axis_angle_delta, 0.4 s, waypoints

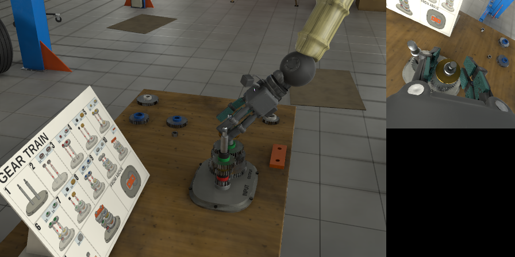R 757 -114 164, 72 -5 -70, -8 -100 -1, 55. Base. Camera 885 859 688, -3 -88 -48, -100 3 1

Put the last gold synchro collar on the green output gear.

position: 0.1 0.0 -2.6; rotation: 0.85 -0.25 0.46 0.1; gripper: 4.3
base: 0.0 0.0 0.0
